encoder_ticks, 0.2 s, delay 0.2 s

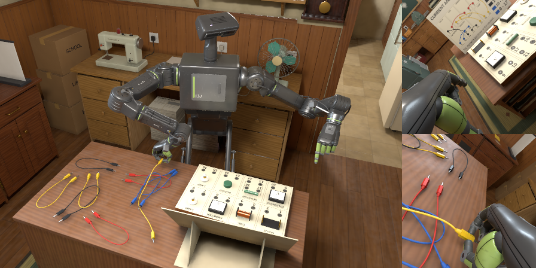R joints 94 29 -118 115 94 -100 -161, 335 -196 829, 1 -1 -100, -40 -91 0, 1, tips 17 35 106, 19 56 108, 7 45 62, -10 42 56, -22 42 51. L joints 0 62 35 102 81 -94 -26, 382 493 970, 0 1 -100, -90 43 0, 70, tips 15 11 123, 15 -104 124, 6 -44 74, -10 -40 66, -22 -39 60. Torso joints 382. Base. Camera 1494 65 1827, -81 -6 -58, -8 100 1
3116,2379,709,3355,3117,906,217,1,17,35,106,19,56,108,7,45,62,-10,42,56,-22,42,51,2051,2748,2450,3209,2973,978,1758,70,15,11,123,15,-104,124,6,-44,74,-10,-40,66,-22,-39,60,382,0,0,2048

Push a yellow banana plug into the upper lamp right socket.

3144,2413,770,3307,3253,894,450,0,19,46,100,21,45,102,7,45,62,-10,42,56,-21,41,51,2140,2801,2283,3356,3056,996,1702,43,15,-8,125,15,-84,126,6,-43,75,-10,-40,66,-21,-39,60,382,0,0,2048
